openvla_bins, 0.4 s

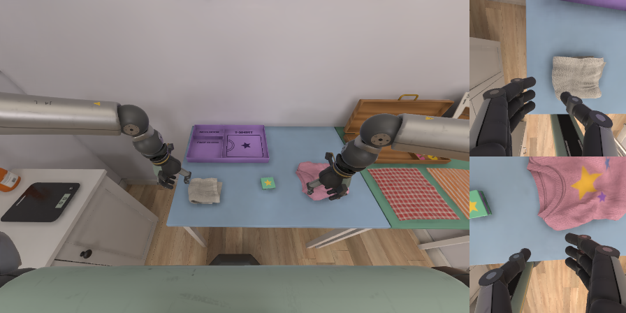R 328 135 599, -1 62 79, 100 1 0, 56, tips 0 -37 145, 23 36 146, 0 37 146, -23 37 146. L -226 99 631, 9 61 78, 100 -5 -7, 41, tips 0 30 145, 23 -28 147, 0 -28 146, -23 -28 146. Base. Head 0 52. Camera 1443, 0 -62 -79

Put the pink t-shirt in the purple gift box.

128 128 128 128 128 128 113 128 128 128 128 128 128 128 128 128 128 128 128 111 140 119 128 128 128 81 128 128 128 128 128 128 128 128 128 128 128 128 143 111 128 128 128
